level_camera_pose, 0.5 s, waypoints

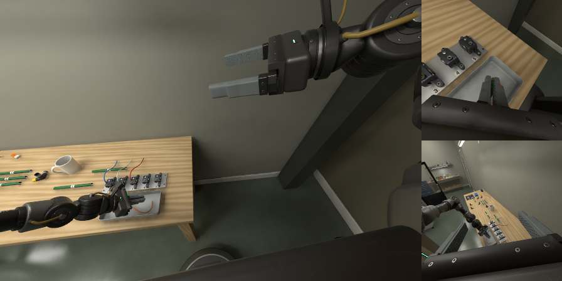R 27 102 266, -92 29 27, 26 -7 96, 110. L -341 702 266, 54 73 42, 61 0 -79, 6. Base. Head -9 47. Camera 1628, 0 73 69, 100 0 0
R507526316408529527526493596110 L415675317554573542561500421006 B500500500 E500500

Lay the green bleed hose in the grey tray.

L423687317553574542562500422000
